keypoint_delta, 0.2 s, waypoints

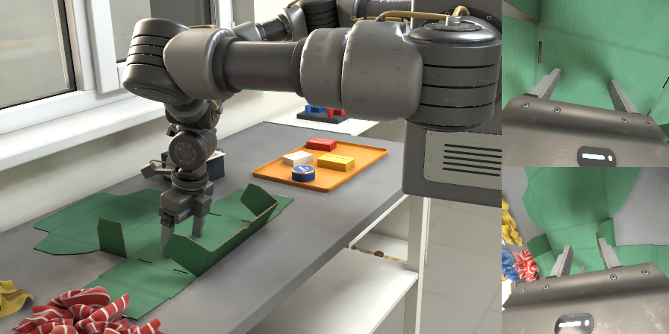R -179 447 1224, -39 89 -23, 47 41 78, 48. L -156 531 1060, -18 98 11, 52 0 85, 89. Base. Camera 547, -1 34 94, 100 4 0

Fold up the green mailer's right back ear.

R492532493491481481493497482 L498513500503500503499500496 B500500500
